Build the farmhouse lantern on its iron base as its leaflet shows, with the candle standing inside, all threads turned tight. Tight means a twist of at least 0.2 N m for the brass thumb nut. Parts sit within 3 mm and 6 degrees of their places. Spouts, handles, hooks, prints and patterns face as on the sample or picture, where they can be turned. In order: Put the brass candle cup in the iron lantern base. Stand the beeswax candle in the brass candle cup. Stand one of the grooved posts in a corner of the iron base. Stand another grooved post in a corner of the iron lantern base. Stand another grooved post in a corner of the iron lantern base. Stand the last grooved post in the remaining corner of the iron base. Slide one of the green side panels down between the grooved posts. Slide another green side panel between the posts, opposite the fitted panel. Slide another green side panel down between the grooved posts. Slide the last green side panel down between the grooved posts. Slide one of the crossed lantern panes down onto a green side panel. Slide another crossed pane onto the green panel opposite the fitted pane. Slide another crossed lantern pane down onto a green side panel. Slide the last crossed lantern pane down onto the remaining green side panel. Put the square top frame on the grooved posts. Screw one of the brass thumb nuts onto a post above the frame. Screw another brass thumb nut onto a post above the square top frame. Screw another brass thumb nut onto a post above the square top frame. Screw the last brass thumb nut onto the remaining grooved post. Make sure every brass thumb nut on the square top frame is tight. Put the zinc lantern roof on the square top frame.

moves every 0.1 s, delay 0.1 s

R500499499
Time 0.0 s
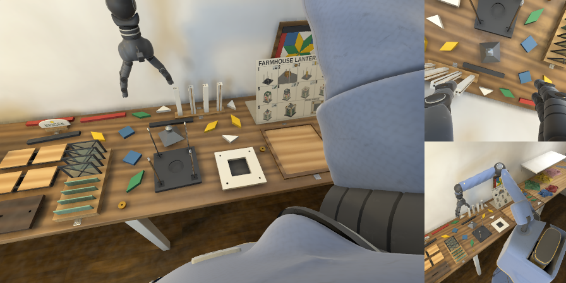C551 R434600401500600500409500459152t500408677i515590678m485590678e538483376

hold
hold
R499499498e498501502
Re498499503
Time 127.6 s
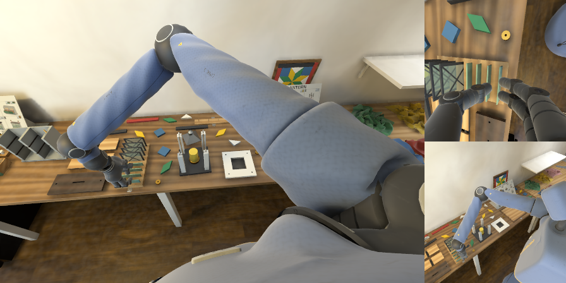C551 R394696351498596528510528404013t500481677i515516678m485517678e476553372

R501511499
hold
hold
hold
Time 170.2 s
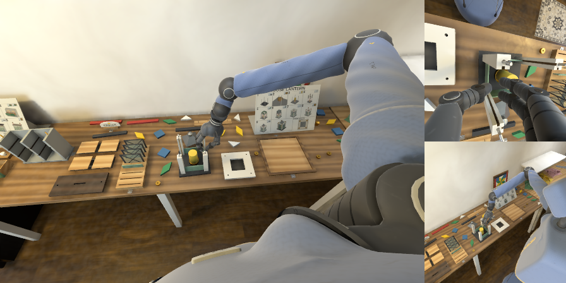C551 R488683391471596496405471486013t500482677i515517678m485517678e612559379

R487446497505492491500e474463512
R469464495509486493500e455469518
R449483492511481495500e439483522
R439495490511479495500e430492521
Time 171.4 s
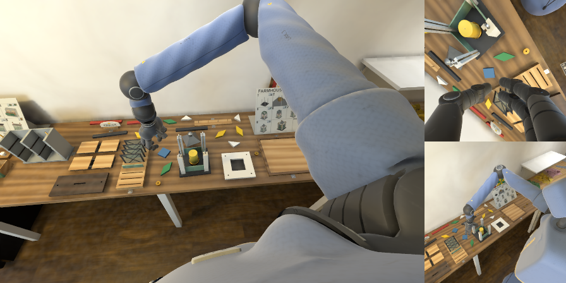C551 R431666383488597523441512421013t500482677i515517678m485517678e533537392

R446523491510480492500e429513483
R448526491510480491500e428514478
R448527491510481491500e428515473
R451532491510480490500e433520470
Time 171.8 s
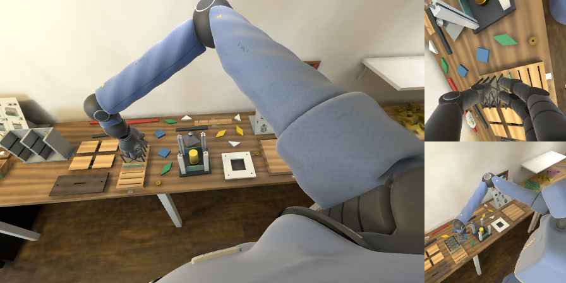C551 R404678379493593535474533409013t500482677i515517678m485517678e501541384

R457536491509480490500e438524469
R472539495508484491500
R489541497506488493500e477539485
R499535499504493497500e496541496
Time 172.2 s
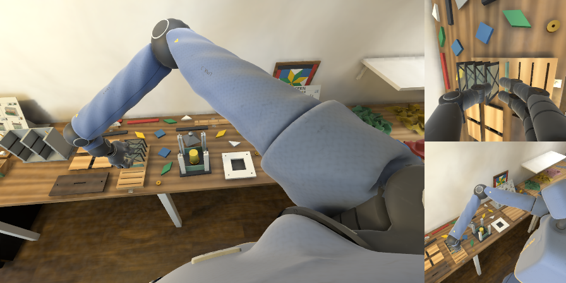C551 R389694377496589545504545411013t500482677i515517678m485517678e475550371

R503526501e503531500
R503513500e502517500
hold
R501499499
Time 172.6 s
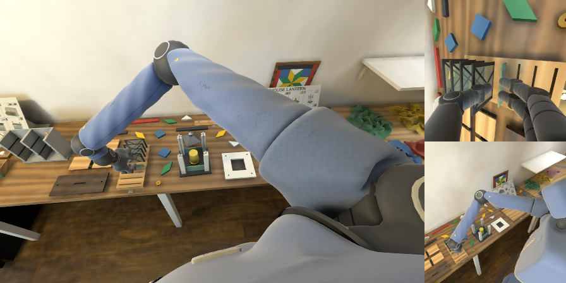C551 R389703376495588547509547412013t500482677i515517678m485517678e473562369

hold
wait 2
R500499499
hold
R501499499
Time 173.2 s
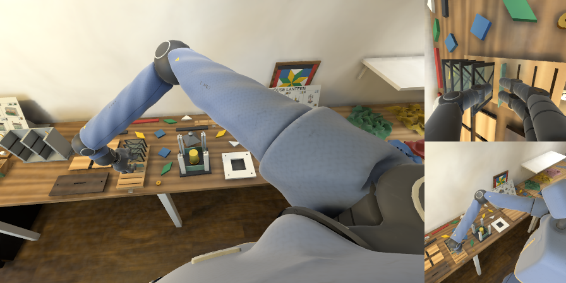C551 R389703377495588547508547412013t500482677i515517678m485517678e474562370

hold
hold
hold
R500507499
R500515500
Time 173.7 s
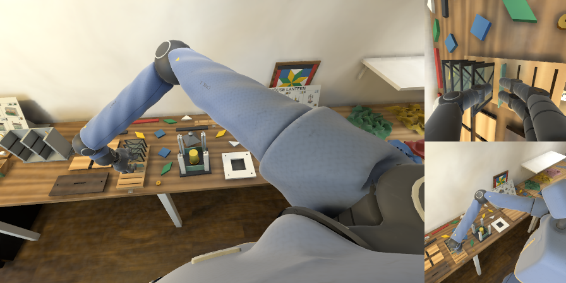C551 R389703377495588547508547412013t500482677i515517678m485517678e474562370

R500518500
R500515499499501500500
R500508498
R499501499500500500500
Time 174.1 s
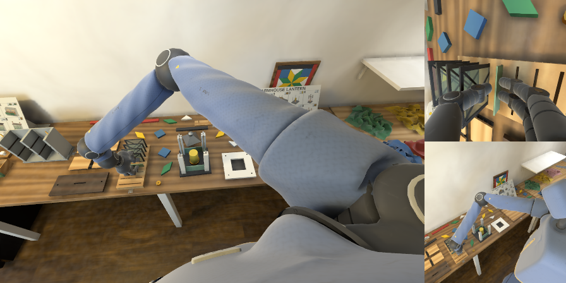C551 R390711377496589546508546412013t500482677i515517678m485517678e473568369

hold
hold
R500500499t500504500i500496500m500496500
R500501499t500505500i500495500m500495500
Rt500505500i500495500m500495500
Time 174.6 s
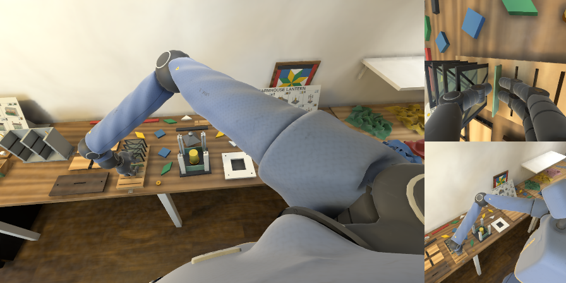C551 R389712377496589546508546412011t500482677i515516678m485516678e473568369

R500498498t500505500i500495500m500495500
R500489498t500504499i500497499m500497499
R500478499t500510495i500492496m500492496
R500469500500503501500t500517491i500487493m500486493
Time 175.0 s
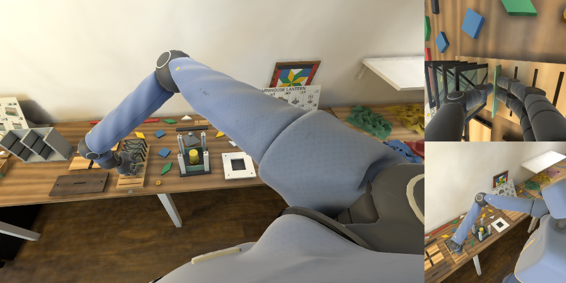C551 R390710377496589546508546412004t500486677i515513679m485513679e474568369

R500464500498506503500t500518491i500485493m500485493e508480507
R500457500495513506500m500486494e516477512
R502451500493519509500e522477515
R510452501492523511500
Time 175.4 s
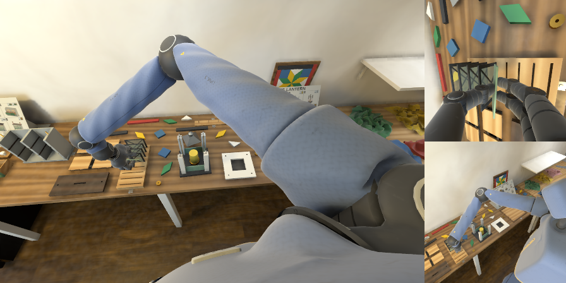C551 R390695377496590543496543410000t500490675i515510677m485511677e478558373

R519455502491526511500e538483521
R530460504491528510500
R539466504490528509500
R545471504490528509500
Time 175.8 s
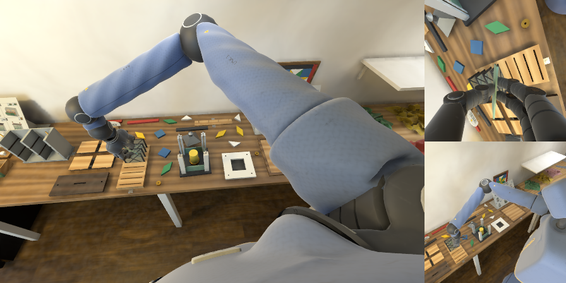C551 R397676378495594534456528414000t500490675i515510677m485510677e494549381

R547472505490528508500e549459514
R549474504490529507500e550456511
R549473503490529506500e560480512
R552481503489529505500e566500512
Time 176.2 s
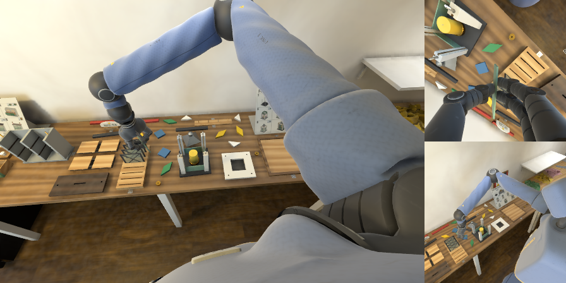C551 R417663380494597522422509438000t500490675i515510677m485510677e517537388

R552487505489529504500e565504509
R547499505490525503500
R538511503492520502500
R521517501495512500500
